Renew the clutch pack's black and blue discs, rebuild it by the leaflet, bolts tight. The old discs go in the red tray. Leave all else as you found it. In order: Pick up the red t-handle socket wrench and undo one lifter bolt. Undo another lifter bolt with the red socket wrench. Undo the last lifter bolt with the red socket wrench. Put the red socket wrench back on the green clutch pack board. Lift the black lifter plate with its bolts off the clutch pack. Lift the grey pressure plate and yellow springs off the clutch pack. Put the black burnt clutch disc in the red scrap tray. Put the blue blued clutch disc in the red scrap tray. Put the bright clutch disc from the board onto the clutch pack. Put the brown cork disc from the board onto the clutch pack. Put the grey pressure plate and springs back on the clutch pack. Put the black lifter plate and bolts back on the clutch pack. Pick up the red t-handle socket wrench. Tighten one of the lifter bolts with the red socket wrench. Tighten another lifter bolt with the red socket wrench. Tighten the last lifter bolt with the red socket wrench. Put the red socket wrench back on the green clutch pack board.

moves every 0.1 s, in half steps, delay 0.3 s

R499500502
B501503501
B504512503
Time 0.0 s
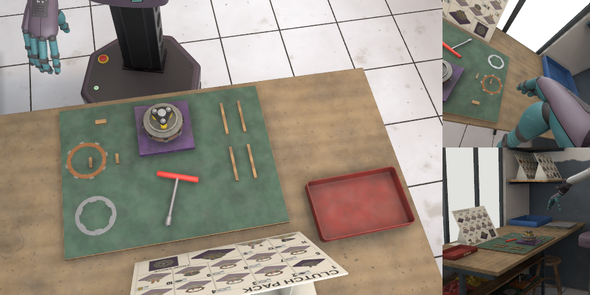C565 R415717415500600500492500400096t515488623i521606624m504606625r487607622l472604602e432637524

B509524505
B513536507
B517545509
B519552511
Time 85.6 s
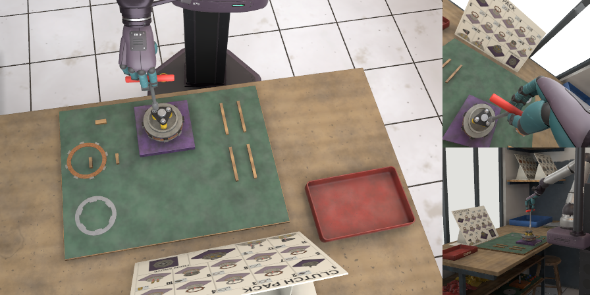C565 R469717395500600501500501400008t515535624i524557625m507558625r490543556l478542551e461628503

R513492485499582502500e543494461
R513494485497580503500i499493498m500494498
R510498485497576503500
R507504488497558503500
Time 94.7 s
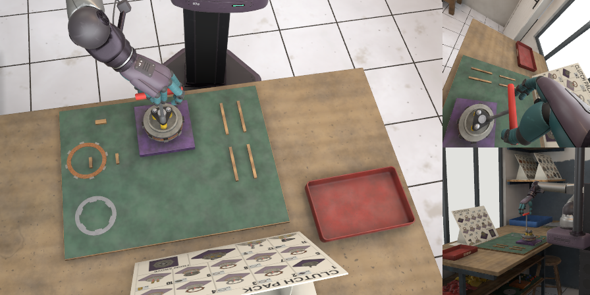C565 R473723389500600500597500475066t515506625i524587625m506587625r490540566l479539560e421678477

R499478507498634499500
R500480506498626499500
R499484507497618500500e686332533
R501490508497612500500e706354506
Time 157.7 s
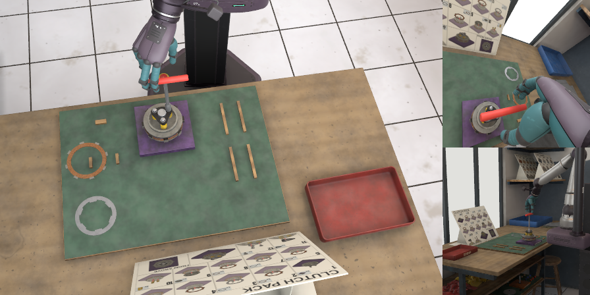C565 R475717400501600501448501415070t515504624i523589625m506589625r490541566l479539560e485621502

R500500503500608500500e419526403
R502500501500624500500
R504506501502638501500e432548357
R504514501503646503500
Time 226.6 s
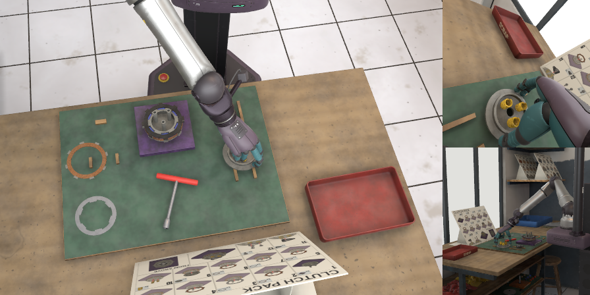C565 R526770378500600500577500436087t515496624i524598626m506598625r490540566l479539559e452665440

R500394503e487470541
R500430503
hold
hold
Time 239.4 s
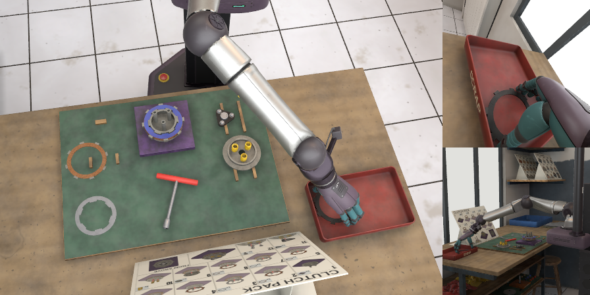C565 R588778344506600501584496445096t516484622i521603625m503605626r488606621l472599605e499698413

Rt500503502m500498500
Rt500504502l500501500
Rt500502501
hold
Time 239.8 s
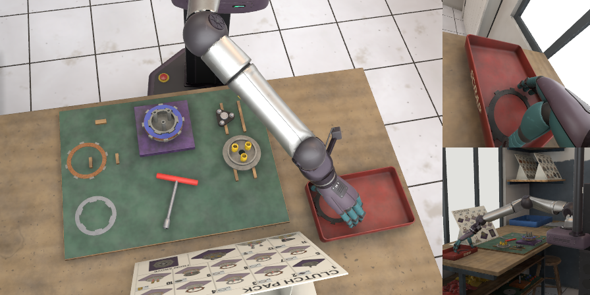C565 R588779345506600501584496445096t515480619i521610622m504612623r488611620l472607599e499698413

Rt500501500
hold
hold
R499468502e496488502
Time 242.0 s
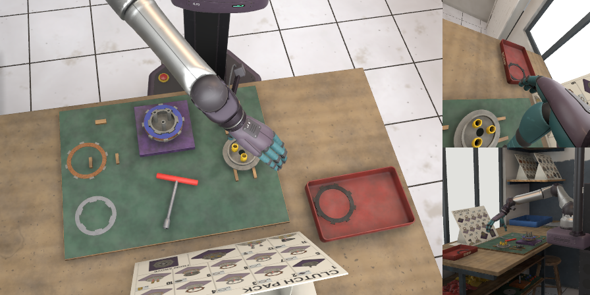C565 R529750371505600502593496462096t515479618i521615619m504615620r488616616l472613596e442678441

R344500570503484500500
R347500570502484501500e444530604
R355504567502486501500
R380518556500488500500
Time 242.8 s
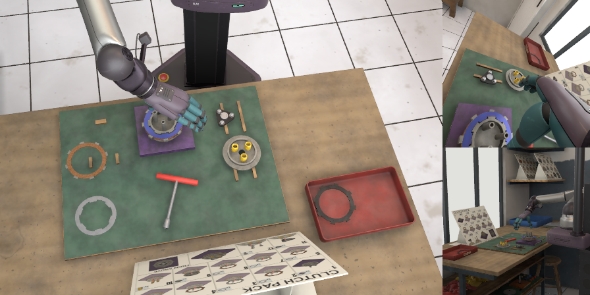C565 R480750393504600502597496477096t515479618i521615619m504615620r488616616l472613596e419687475

hold
hold
hold
R502500501
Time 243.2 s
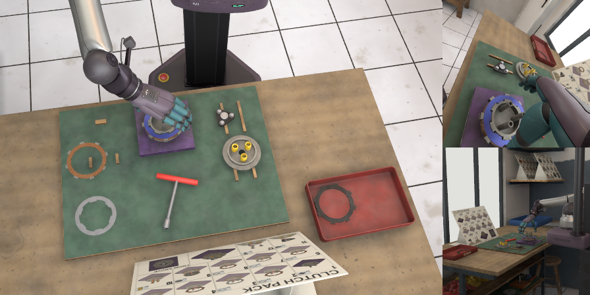C565 R473759396505600504598496480096t515479618i521615619m504615620r488616616l472613596e417692478

hold
hold
hold
R504500501
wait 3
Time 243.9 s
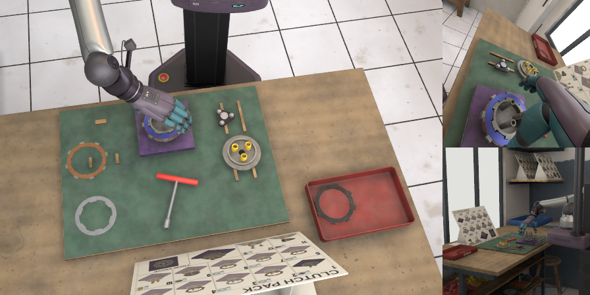C565 R473761396504600503598497480096t515479618i521615619m504615620r488616616l472613596e417693478

hold
R502514501
R500530500e497524497
R500536500
R500530500
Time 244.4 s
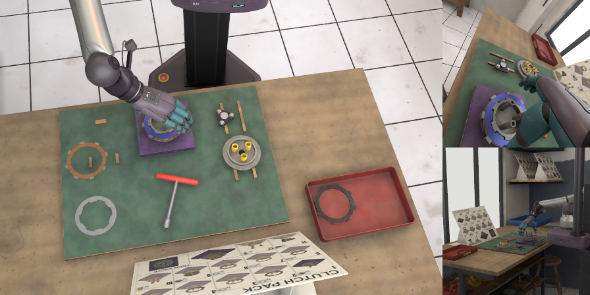C565 R474761396504600503598497480096t515479618i521615619m504615620r488616616l472613596e417693478

hold
hold
hold
R500500503t500505503i500494504m500494504r500494504l500494505
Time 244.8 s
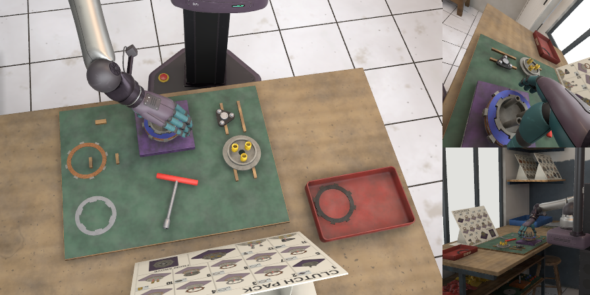C565 R473766395504600504598496480096t515479618i521615619m504615620r488616616l472613596e416696477

Rt500511506i500488506m500488505r500488505l500489508
Ri500487506m500488505r500487504
Rt500511504i500487503m500489502r500488502l500489506
Rt500498499i500491501m500488501r500487501l500491504
Rt500497498i500492501m500488500r500487500l500492504
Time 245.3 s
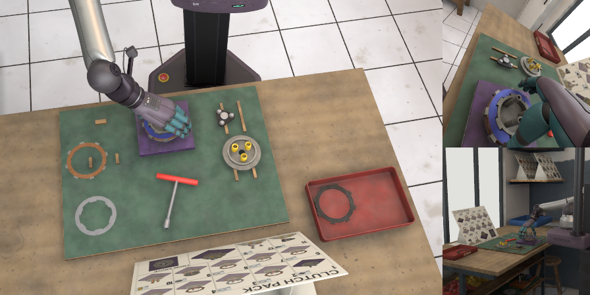C565 R473767395504600503598497480096t515483620i521610622m504610623r488611620l472608600e416697477

Rt500505502i500499501m500501500r500499500l500499501
Rt499513504i500499501r500499500
Rt498518505i500498501m501503500
Rm500499500r501499500
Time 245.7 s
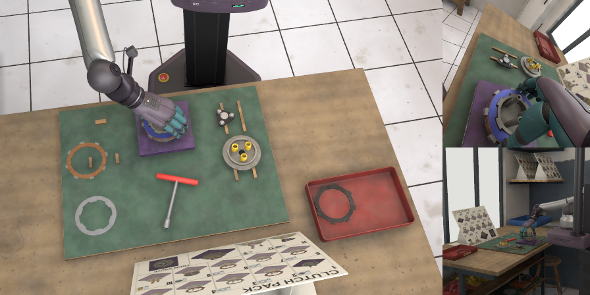C565 R474767395504600503598497480096t516483621i521597625m504597625r487597621l472595607e416697477

Rr501498501
Rt499512503i499495501r501497501
hold
Rr500497501
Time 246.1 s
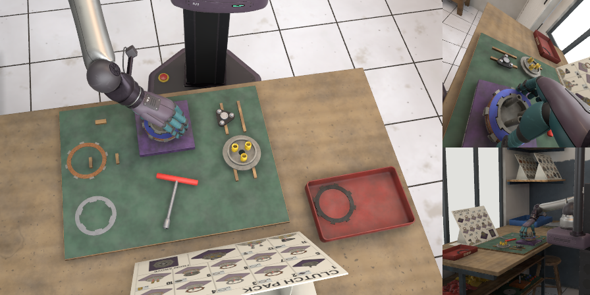C565 R473767395504600503598497480096t516487623i522600626m504600625r487600621l472596607e416696477

hold
hold
R502498501
R502496501r501498500
R502494501
R502492501
R502490501
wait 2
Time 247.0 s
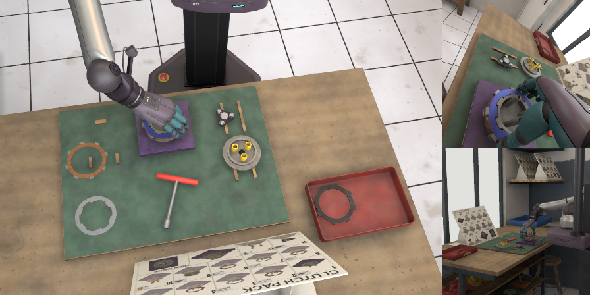C565 R473766395504600503598497480096t515487623i521600626m504600625r488601621l472596607e416696477

hold
R503496500
hold
hold
R503492503
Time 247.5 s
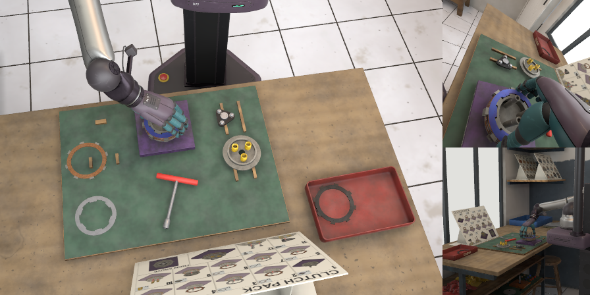C565 R473766395504600503598496480096t515487623i521600626m504600625r488601621l472596607e416696477

R503488503
R503484503
R502486501500502500500
R502490501500508500500
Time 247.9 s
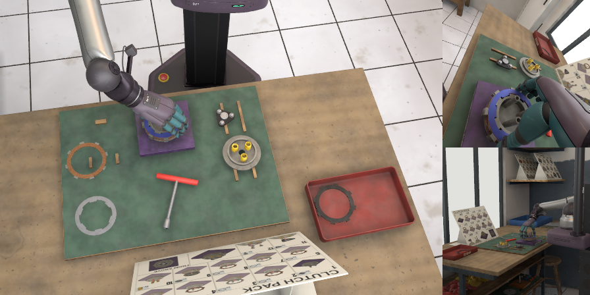C565 R473765395504600503598497480096t516487623i521600626m504600625r488601621l472596607e416696477

R502494501500516500500
R502496501500526500500
R500498503500536500500
R500498503498542499500
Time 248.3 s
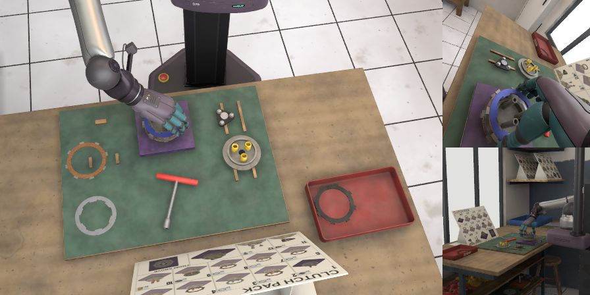C565 R473763395504600503598496479096t515488623i521600626m503601625r488601621l472596607e416694478

R500498503498546499500e498472537
R502498501500548500500
R500498500500548500500
R502498501500548500500
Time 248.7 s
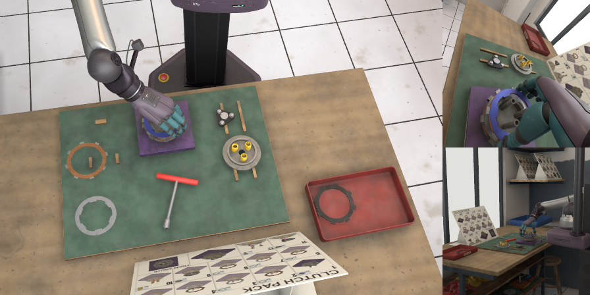C565 R473763395505600503592496462096t515488623i521600625m503601625r488601621l472596607e416691482

R500498503499548502500
R502496501497548500500
R502498501498544499500
R502498501498536499500e524440499
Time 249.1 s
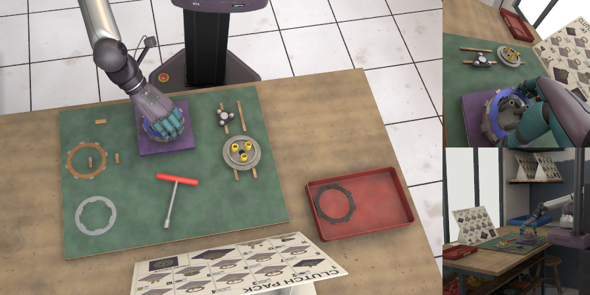C565 R473763395506600501577496436096t515488623i521600625m503601625r488601621l472596607e417681487

R502498501500526500500
R502498501499516502500
hold
hold
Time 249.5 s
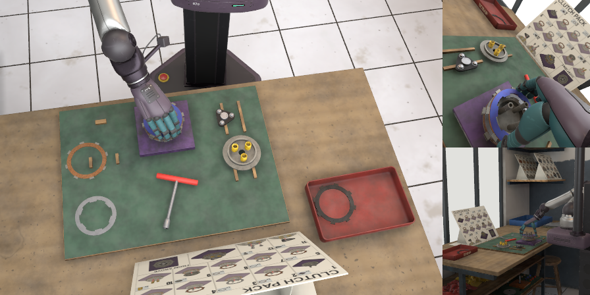C565 R473763395506600499561496421096t515488623i521600625m503601625r488601621l472596607e421673487

hold
hold
R500504503500502503500t500511503m501496501r500497501
R502508504499502507500
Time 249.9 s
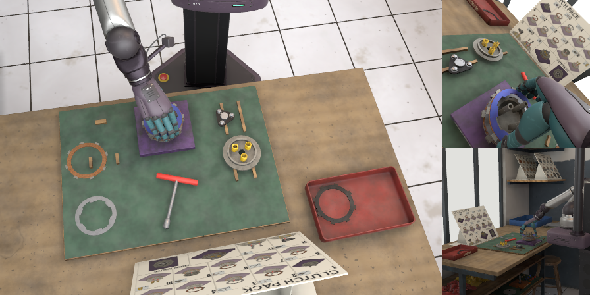C565 R473763395505600499555496417096t515488623i521600625m503601625r488601621l472596607e423668487

R502510504
R503510503
R502508501i500494501r499500500
R500506500
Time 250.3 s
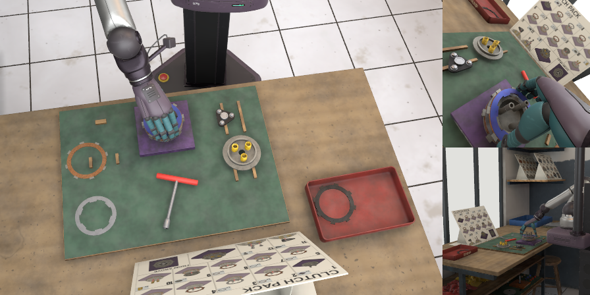C565 R473764395503600498555497416096t515488623i521600625m504601626r488599622l472596607e424665485

R502504501
hold
hold
R502500504
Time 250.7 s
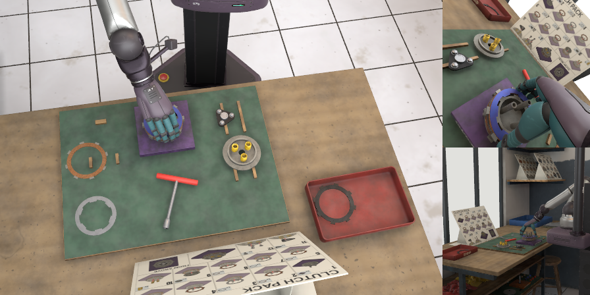C565 R473765395502600498555497416096t515488623i521600625m504601626r487599622l472596607e425665484

hold
R499500504
R499500502
R497502500
R500504500
R502506501t501508502i499495501m500497500r501499500
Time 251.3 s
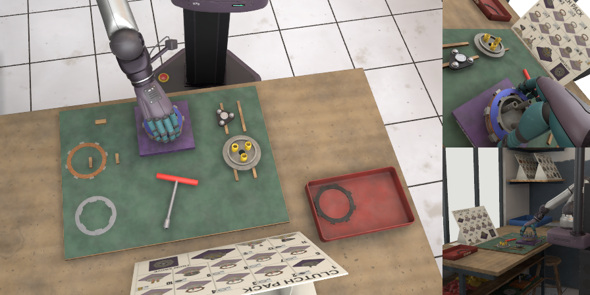C565 R473766395502600498555498416096t515488623i521600625m504601626r487600622l472596607e425665484

Rt500503501i500498501m500499500
Rt500499499i500501500m500501500r500501500
Rt499497498i500503500m500504500r499504500l500503499
Rt499495497i500504499m500506499r499506500l500505498
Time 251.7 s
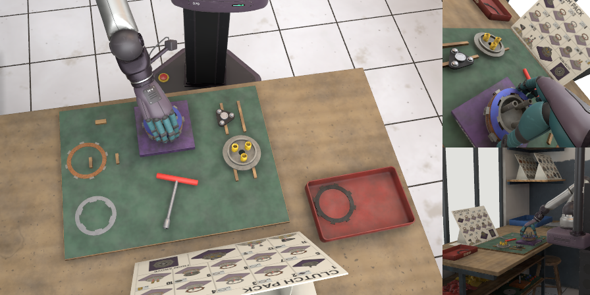C565 R473766395502600498554497416096t515487623i521600625m504601626r487600621l472596607e425666484

Rt499491495i500512494m500511496r500512496l500512493
Rt500495497i500509495r501511496
Rt502499499
Rt501502501l500504497
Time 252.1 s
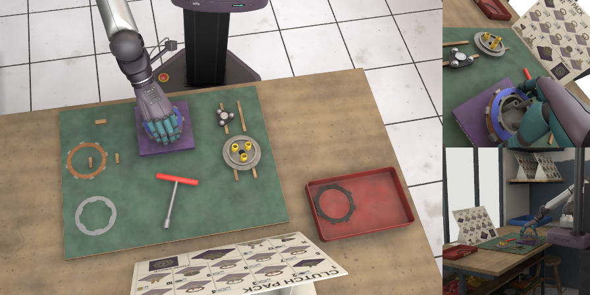C565 R473767395502600498554497416096t515483620i522605625m504606625r487605621l472599605e424666484

Rt499502501l500504497
Rm500500499
Rt500500499
Rt501500500l499504497
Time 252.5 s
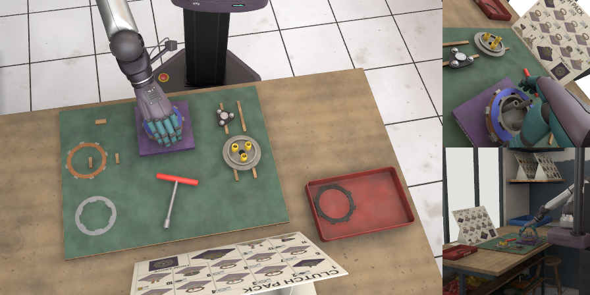C565 R473767395502600498555497416096t516480619i522613620m504613622r488614618l473607601e424666484

hold
hold
R502474501
R502448501
R502418501e509474539
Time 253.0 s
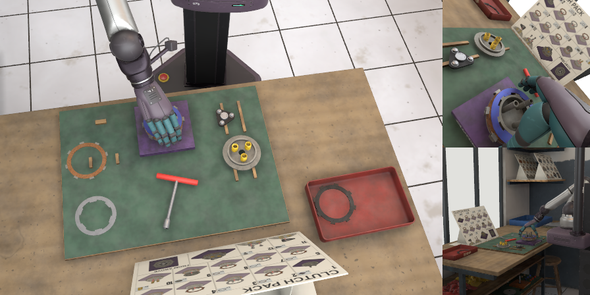C565 R473767395502600498555497416096t515481619i522613620m504613621r488614618l472609599e424666484

R500400503e513468547
R500402503e512470544
R500416503e512476536
R502446501e508486522
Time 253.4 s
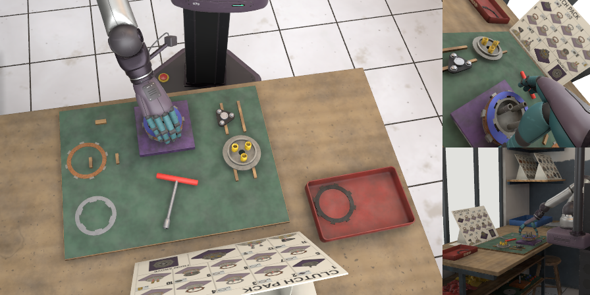C565 R473760395502600498554497416096t516481619i522613620m504613621r488614618l472609599e425663487

R502472501e504494511
Re500498503
hold
hold
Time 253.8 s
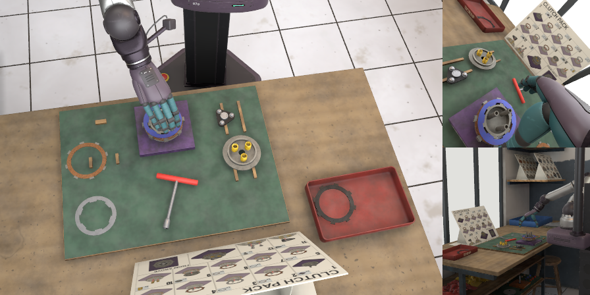C565 R473746395502600498554497416096t516481619i522613620m504613621r488614618l472609599e427659493

hold
Ri499499501m500499501l499503498
Rt500501501i498498502m500481501r500491502l499502498
Rt500503503i496495503m500451490r500459500l501480508
Rt500506503i495494503m501439468r501432475l505445503
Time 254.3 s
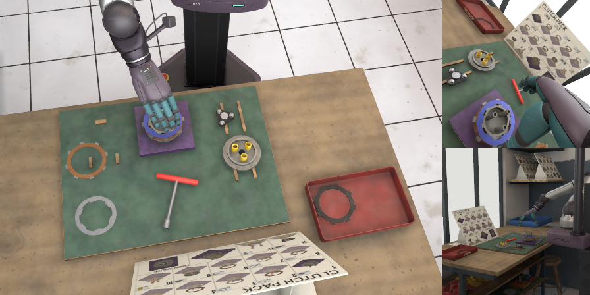C565 R473745395502600498554497416096t516481619i522613620m504613621r488614618l472609599e427659493

Rt500506503i496494502m502453455r502441454l507431476
Rm502478465r501468451l505452455
Rm501494483r501492472l502482463
Rm501499494r501499493l500499482
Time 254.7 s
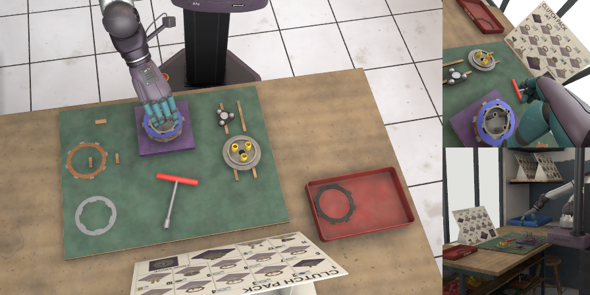C565 R473745395502600498554497416088t515484621i518609623m504565611r488572616l473587607e427659493

Rr501500498
Rr500500498l500501497
R504500501500492500500t499509501i499485501r500500497l501500498
R514506499500468500500t499511501i499482497
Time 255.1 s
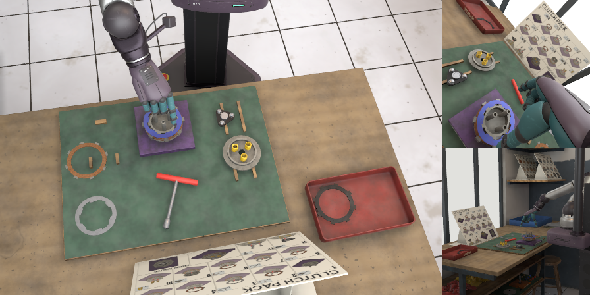C565 R473745395502600498554497416072t516488623i516605624m506544576r490540568l478539563e427659493

R527514496498442499500t500513501i500484495
R534520494498422499500t500510497i501486483
R538524492497410497500t500511491i501489486e455632436
R540528492497406497500t501513483i501490490e473622417
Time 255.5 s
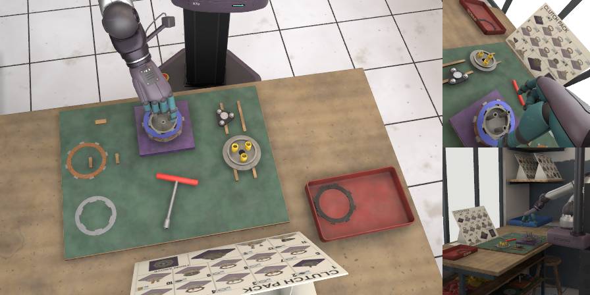C565 R474745395502600498559498419057t515495624i515592624m507544574r490540566l479539560e426661493

R539536494497412497500t501510485i502490497e487606416
R532548496498432499500t501511490i501489500e499584423
R521550500498454499500t501511497i501495500e504562443
R512536502500476500500t501511499i500496500
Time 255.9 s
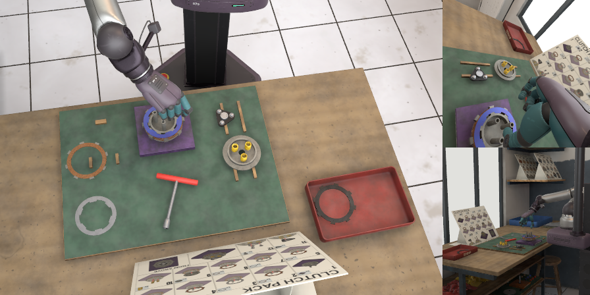C565 R479749394504600499589496454034t516511616i516576608m507544574r490540566l479539560e418681484

R506518502t499500499
R502506501500496500500t499496500
Rt500501500
Rt501503500
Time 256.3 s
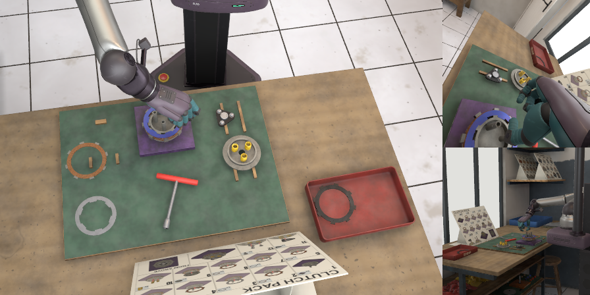C565 R484757393505600499599495485016t517524607i517567608m507544574r490540566l479539560e418693474

Rt501504500
Rt500501500
Rt500502500
Ri500498499
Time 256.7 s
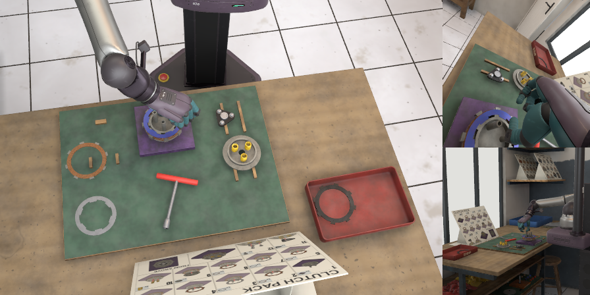C565 R484758393505600499599495486015t517525607i517565608m507544574r490540566l479539560e418693473

Rt501504499i501496499m500500498r500501498l500501498
Rt501501500i500501500m499500500r500501500l500501500
Ri500502501r500500501l500500501
Rm500500501r500500501l500499501
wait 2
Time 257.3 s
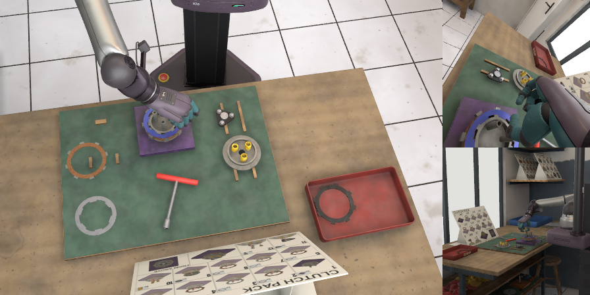C565 R484758393505600499599495486009t518529606i518563607m506544573r490541565l479540559e418693473

R502512501
R502526501
R500536500
R499540502
R499536502
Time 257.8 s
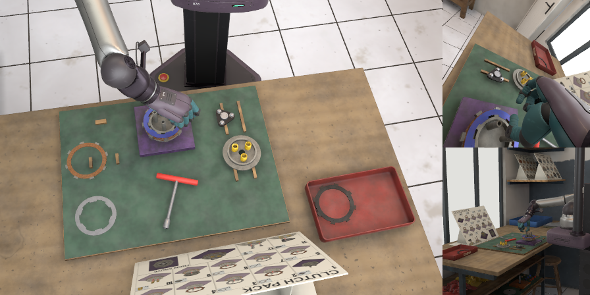C565 R484758393505600499599495486011t518528606i518565608m506544574r490541566l478539560e418693473

R500530503
R502524501
R502520501
hold
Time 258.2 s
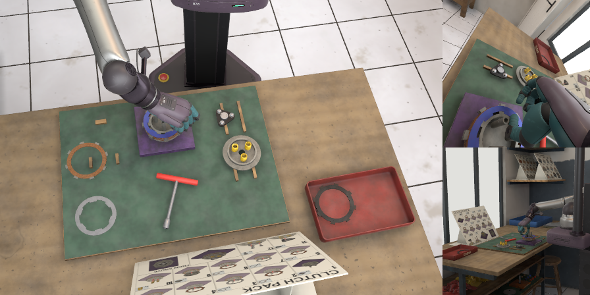C565 R483764393505600499599495486011t518528606i518565608m506544574r490541566l478539560e418696472

hold
hold
R500500503t499505500i500495500
hold
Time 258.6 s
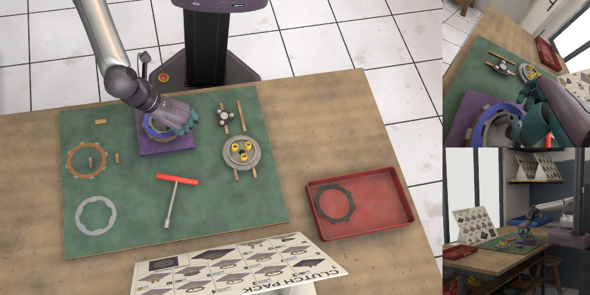C565 R483768392505600499599495486011t518528606i518565608m506544574r490541566l478539560e418698471

Rt500504500i501495500
Ri501495500
Rt500501501i500495500
Rt500498501i500495500
Rt500498500i500499499
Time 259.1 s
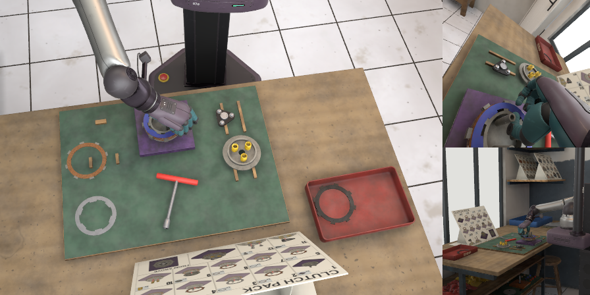C565 R483768393505600499599495486004t517533606i518560608m506544574r490541566l478539560e418698472

Rt501502499i501497498m500500499r500500499l500500499
Rt501505498i501496497m500500497r500500497l501500497
Rt501507497i501494496
Ri501493496m500500497r500500497l501501497
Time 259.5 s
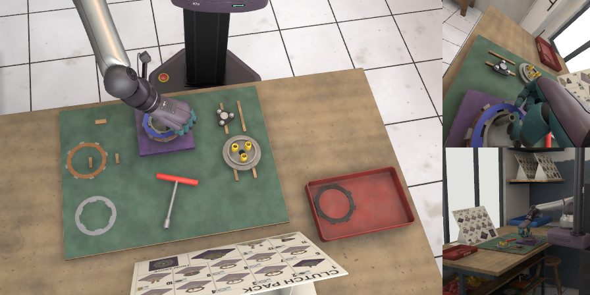C565 R483768393505600499599495486003t517532606i518557609m506544574r490541566l478539560e418698472

Ri501491496m500500497r500500497l501501497
Rm500500497
Rm500500497r500500497l500500498
Rm500500497r500500497l500500498
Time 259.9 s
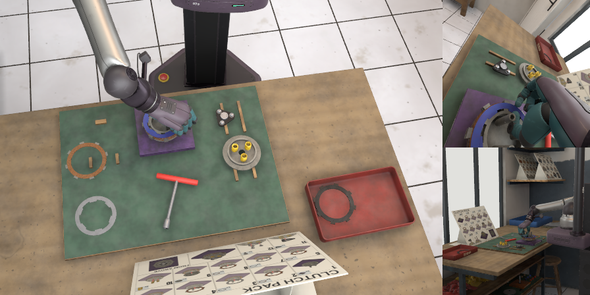C565 R483768393505600499599495486002t518533606i518558608m506544571r490540563l479539557e418698472

hold
Ri502492495m500500497r500501497l500501498
hold
hold
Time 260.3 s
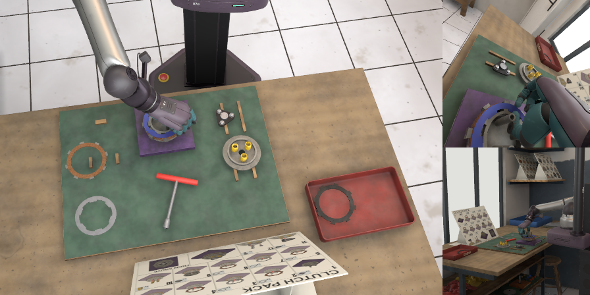C565 R483768393505600499599495486002t518533606i518558609m507544567r490540560l479540554e418698472

R502498501t500506497m500501498r499501499l500501499
R502496501
R502494501
Rr500501499
R502490504
